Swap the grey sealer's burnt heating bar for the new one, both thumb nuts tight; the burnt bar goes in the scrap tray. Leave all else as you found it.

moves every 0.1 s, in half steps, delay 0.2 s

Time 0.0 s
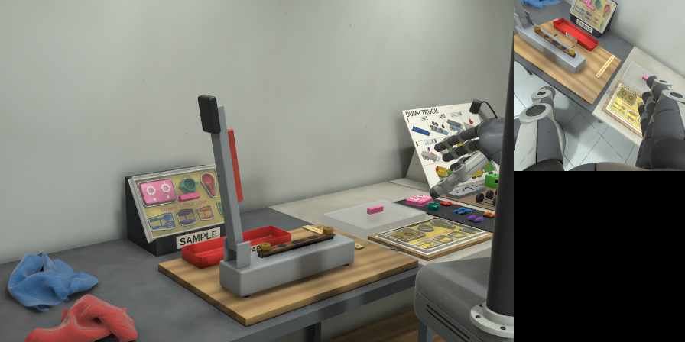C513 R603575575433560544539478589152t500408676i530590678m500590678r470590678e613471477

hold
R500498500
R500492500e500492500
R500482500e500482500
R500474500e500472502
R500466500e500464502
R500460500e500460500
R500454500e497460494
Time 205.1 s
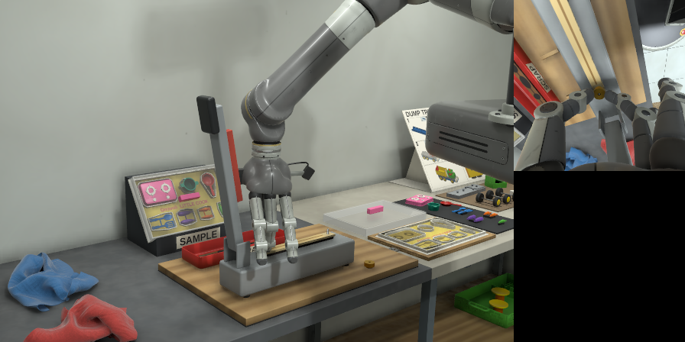C513 R505606551499600500510500401017t500479675i530605672m500519677r470603672e578470562

Ri500497501r500496502
Ri500497501m500488496r500498501
R500504500500496500500t500503499i500499501m500494498r500501500
R502506502500490500500t500499500i500502500m500501500r500502499
R502508502500482500500t500498500m500502500e508516509
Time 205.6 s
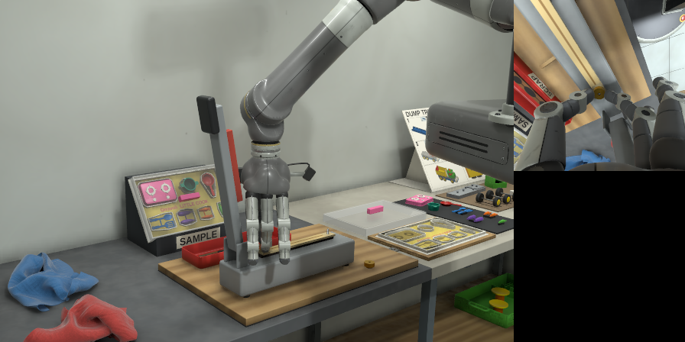C513 R505606551500600500507500400017t500479675i530599675m500519677r470597676e577470562

R500508500500478500500t500497500m500502500e508518509
R500508500500456500500t500497500m500502500e512524512
R500504500500424500500m500502500e521530517
R500500500500406500500t500498500
R500498500500400500500i500508495m500502500r500510494e527532518
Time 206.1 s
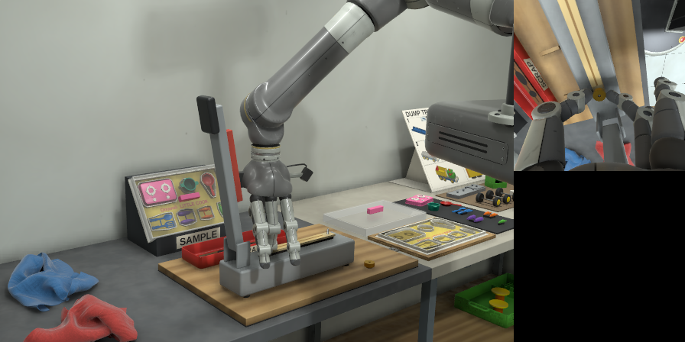C513 R505607551500600500552500415025t500475675i530601674m500523678r470599675e580476565

R500500500500400500500t500498501i500510494m500502500r500516490
R502500500500402500500t500498501i500517488r500518488e523536514
R500500500500428502500i500513490r500514490
R500500500500470502500i500511491r500511492
R500500500500494500500t500499500i500508493
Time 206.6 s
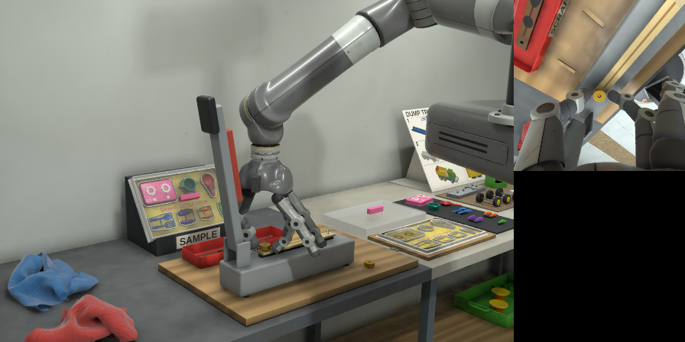C513 R505607551500600500597500477029t500473676i530616664m500525678r470617663e586485569

Rr500504497
Rt500501500
Rt500505500m500496500r500501499
Ri500501499
Rt500505500
Rt500505500m500500501
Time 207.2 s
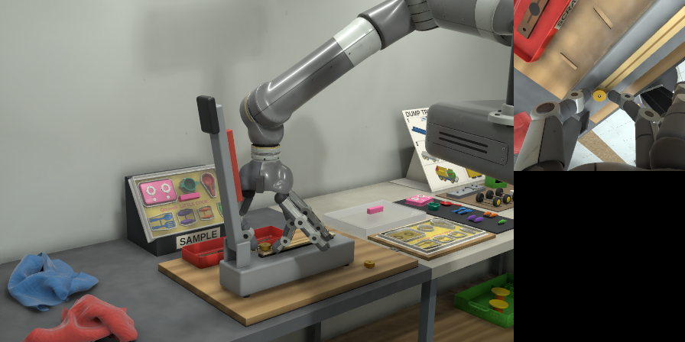C513 R505607551500600500598500480026t500475676i530624658m500524678r470624658e586485569

Rt500502499m500497499r500501499
Rt500507497i500496504m500487495r500499501
Rt500514494i500493506m500476490r500495504
Ri500493506m500477491r500491507
R500500502500522500500t500515494i500492506m500476490r500491507
R501498504500556500500t500517493i500492506m500473488r500492506e491480493
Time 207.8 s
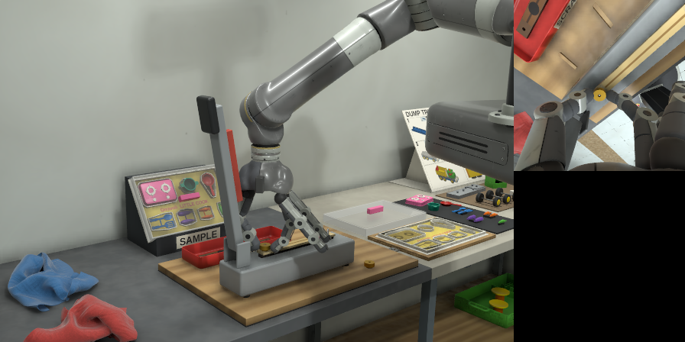C513 R505607550500600499598500479020t500478675i530619662m500521678r470618663e586485569

R500498502502578500500t500519492i500492506m500472487r500492505
R502498502502584500500i500492505r500492505e484470489
R500498500500584502500t500519492i500492505m500472487r500493505
R500498500500584502500t500516494i500492505m500476490r500492505
R500498500500584500500t500514495i500492505m500478492r500495503e477470484
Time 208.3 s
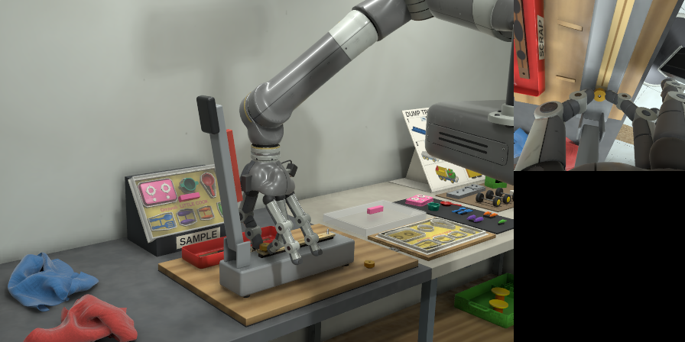C513 R505607551500600500563500422017t500479675i530607670m500520677r470606671e582478566

R500498500500584500500t500516494i500494503m500476490r500501499
R502500500500562500500t500514495m500479492r500501499
R502500502500526500500t500516494m500476490r500499500
Rt500518493i500497501m500473488
R500500500t500519492m500471487r500497502
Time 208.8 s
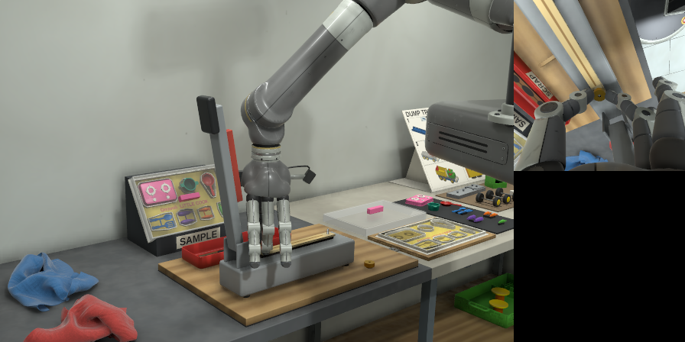C513 R505607551499600500508500400017t500479675i530599675m500520677r470602673e577471562

R500500500500502500500i500497501m500472488r500497502
Rt500509497i500499500m500486495r500499501
Rt500499500i500502499m500500501r500501499
Rt500498500m500502500
Rt500497500m500503500
Rt500496500m500503499
Rt500495500i500509495m500504500r500508495
Ri500516491r500516490
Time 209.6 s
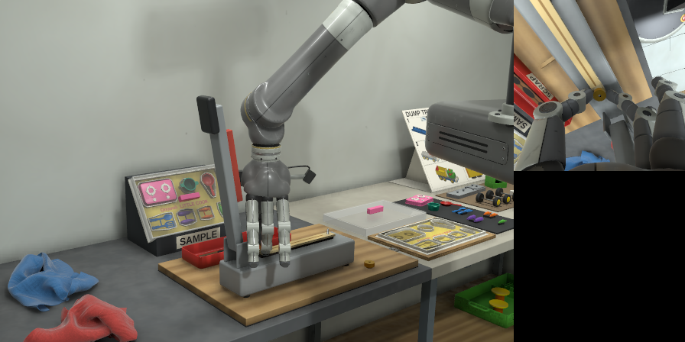C513 R505607551500600500507500400023t500476675i530598675m500523678r470601674e577471562

Rt500497500i500516490r500516489
R500488500i500515489r500515489e509498503
R502472500i500512491m500501500r500510492
R515460506500486500500i500509493
R530458511500468500500i500505496r500503497
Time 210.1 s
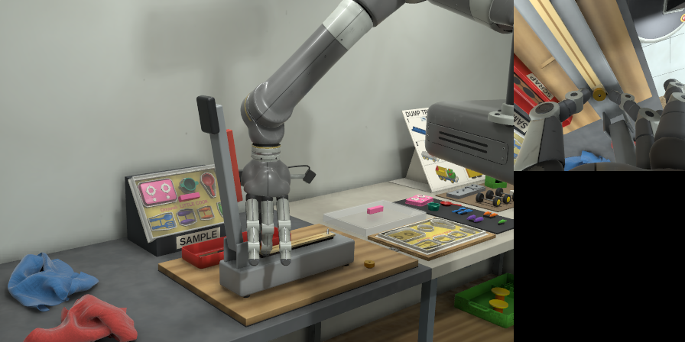C513 R505605551500600500507500400031t500472675i530617663m500526678r470620661e579470563

R552470519500446500500i500502498
R572488528500428498500r500501499e586506526
R582498530500418498500i500501499e596520528
R582500530500416500500e597520522
R582500530500416500500e598518516
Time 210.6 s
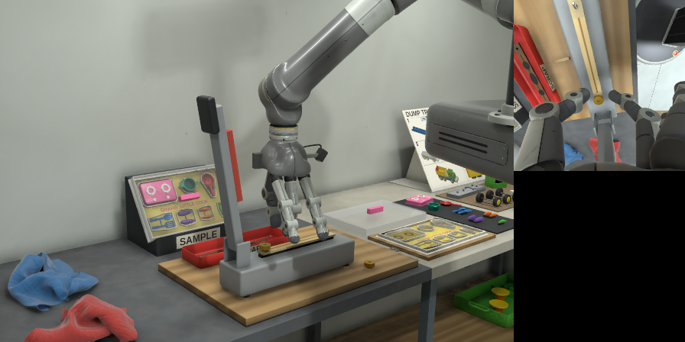C513 R521598557500600500559500419032t500471675i530624657m500527678r470624657e598468567

R582502529500416500500e597520510
R582502530500416500500e596522504
R582500530500416498500e597524500
R580500531500416498500e594524494
R578502529500418500500e591522486
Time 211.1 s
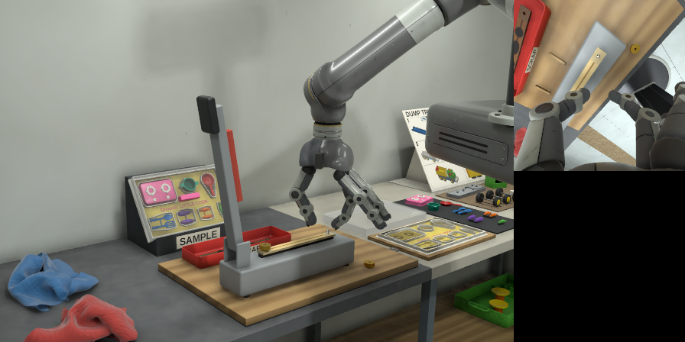C513 R541598564500600500598500480032t500471675i530624657m500527678r470624657e626474569

R576510530500422500500e584526483
R573522526500424498500e579538484
R556544521500442498500e557548490
R530566511500470500500e522556500
R511568504500490500500e503552508
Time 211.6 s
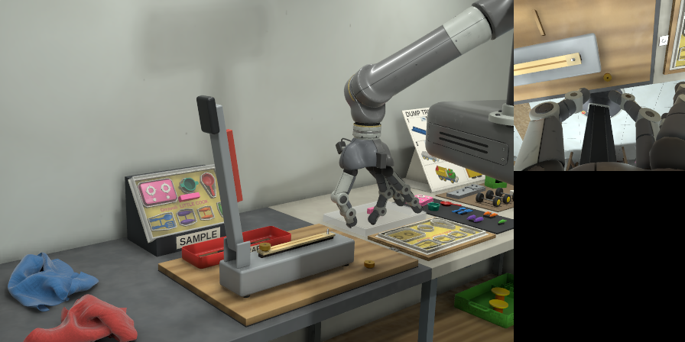C513 R562601572500600500585500553032t500471675i530624657m500527678r470624657e648484566

R502550500e493540507
R500530498502500500500
R500512498
hold
hold
